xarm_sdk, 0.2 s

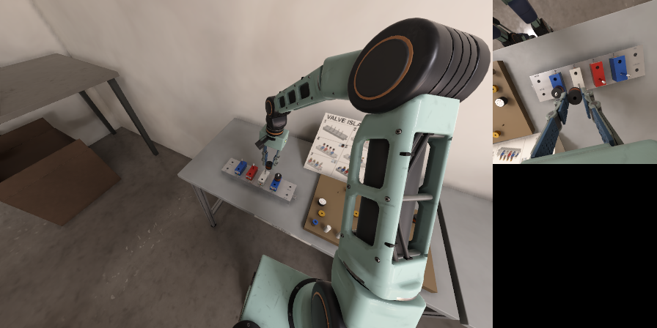R 469 262 130, 0 -1 -100, 9 100 -1, 30. Base. Head 24 50. Camera -9 166 693, 59 26 -77, 40 -92 0
arm.set_servo_cartesian([468.5, 262.4, 130.4, -179.5, -0.1, 174.8])
arm.set_gripper_position(183)
base.move(0.0, 0.0, 0.0)
head.move(23.7, 50.1)

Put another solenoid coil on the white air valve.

arm.set_servo_cartesian([467.8, 274.1, 121.4, -179.9, 0.0, 174.8])
arm.set_gripper_position(127)
base.move(-0.1, -0.2, 0.0)
